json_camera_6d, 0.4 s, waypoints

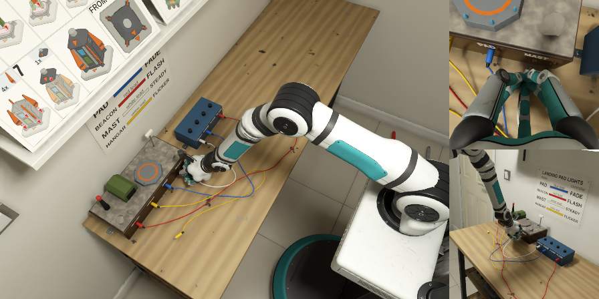R -145 94 1295, -55 25 80, 81 -6 58, 7, tips 0 -12 146, 11 -4 146, 7 9 146, -6 11 146, -12 -6 146. Base. Camera 1190, -4 -54 -84
{"arm": {"position": [-0.145, 0.094, 1.295], "rotation": [-0.194, -0.966, 0.171, 0.812, -0.060, 0.581], "gripper": 0.007, "thumb": [0.000, -0.012, 0.146], "index": [0.011, -0.004, 0.146], "middle": [0.007, 0.009, 0.146], "ring": [-0.006, 0.011, 0.146], "little": [-0.012, -0.006, 0.146]}, "base": [0.000, 0.000, 0.000]}

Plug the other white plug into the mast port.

{"arm": {"position": [-0.145, 0.092, 1.296], "rotation": [-0.251, -0.957, 0.146, 0.800, -0.120, 0.587], "gripper": 0.000, "thumb": [0.000, -0.009, 0.144], "index": [0.006, -0.001, 0.143], "middle": [0.004, 0.006, 0.143], "ring": [-0.004, 0.005, 0.144], "little": [-0.007, -0.002, 0.143]}, "base": [0.000, 0.000, 0.000]}
